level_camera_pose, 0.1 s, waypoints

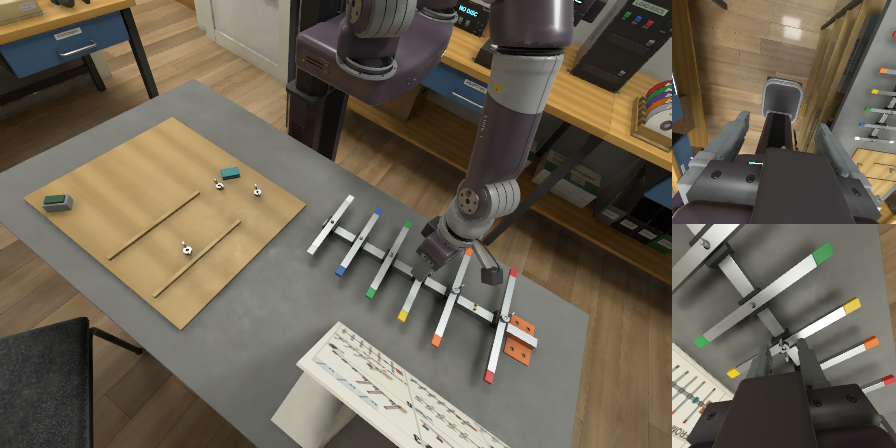R 269 532 286, 1 100 0, 79 0 61, 38. L 478 271 671, 0 100 0, -55 0 -83, 94. Base. Camera 593, 13 81 57, 99 -16 0
R567633321501600500579500561038 L619568418500600500445500417094 B500500500

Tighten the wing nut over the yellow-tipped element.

R567633321501600500522500598039 B501500500
